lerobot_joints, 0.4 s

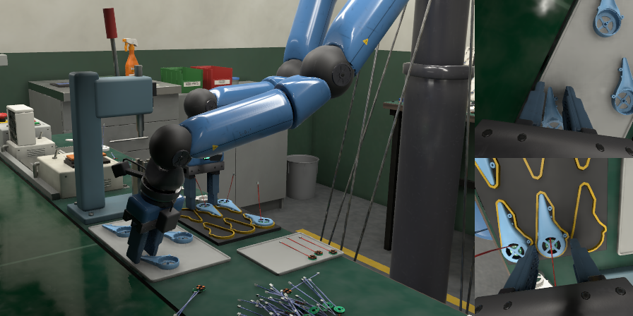R joints -27 14 75 0 -89 98, 474 -11 26, 0 1 -100, 95 32 0, 49. L joints 9 31 45 22 -68 109, 639 230 21, 21 -31 -93, -82 -57 0, 29. Torso joints 718. Base. Camera 740 1178 426, -28 -93 -24, -96 28 1
{"right_j1.pos": -27.2, "right_j2.pos": 14.4, "right_j3.pos": 75.0, "right_j4.pos": 0.5, "right_j5.pos": -89.1, "right_j6.pos": 98.5, "right_grip.pos": 52, "left_j1.pos": 9.2, "left_j2.pos": 31.3, "left_j3.pos": 44.7, "left_j4.pos": 21.5, "left_j5.pos": -67.8, "left_j6.pos": 108.8, "left_grip.pos": 31, "t1.pos": 718.2, "forward.pos": 0.0, "left.pos": 0.0, "turn_left.pos": 0.0}

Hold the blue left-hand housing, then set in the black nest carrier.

{"right_j1.pos": -27.2, "right_j2.pos": 14.2, "right_j3.pos": 75.2, "right_j4.pos": 0.5, "right_j5.pos": -89.4, "right_j6.pos": 98.4, "right_grip.pos": 57, "left_j1.pos": 9.3, "left_j2.pos": 31.1, "left_j3.pos": 45.0, "left_j4.pos": 21.5, "left_j5.pos": -68.0, "left_j6.pos": 108.8, "left_grip.pos": 11, "t1.pos": 718.2, "forward.pos": 0.2, "left.pos": 0.1, "turn_left.pos": 0.0}
